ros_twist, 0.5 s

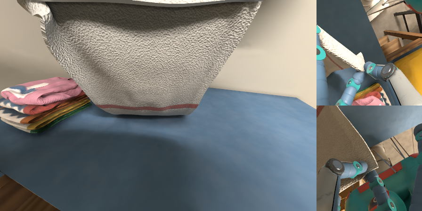R 337 -75 304, -29 -3 -96, -95 -13 29, 0, tips 0 -13 121, 76 0 121, 0 0 123, -76 0 122. L 299 159 301, -30 -4 -95, -95 -13 30, 0, tips 0 -2 121, 84 0 118, 0 -14 121, -84 0 118. Base. Head 6 31. Camera 166 9 252, 85 9 -52, 10 -99 0

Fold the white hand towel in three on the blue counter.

right_twist: {linear: {x: -0.042, y: -0.007, z: 0.011}, angular: {x: -0.01, y: 0.09, z: 0.00}}
right_gripper: {position: 0.000}
right_thumb: {thumb_x: 0.000, thumb_y: 0.000, thumb_z: 0.000}
right_index: {index_x: 0.000, index_y: 0.000, index_z: 0.000}
right_middle: {middle_x: 0.000, middle_y: 0.000, middle_z: 0.000}
right_ring: {ring_x: 0.000, ring_y: 0.000, ring_z: 0.000}
left_twist: {linear: {x: -0.030, y: -0.005, z: 0.013}, angular: {x: -0.01, y: 0.09, z: 0.00}}
left_gripper: {position: 0.000}
left_thumb: {thumb_x: 0.000, thumb_y: 0.000, thumb_z: 0.000}
left_index: {index_x: 0.000, index_y: 0.000, index_z: 0.000}
left_middle: {middle_x: 0.000, middle_y: 0.000, middle_z: 0.000}
left_ring: {ring_x: 0.000, ring_y: 0.000, ring_z: 0.000}
cmd_vel: {linear: {x: 0.000, y: 0.000}, angular: {z: 0.000}}
head: {pan: 0.00, tilt: 0.00}
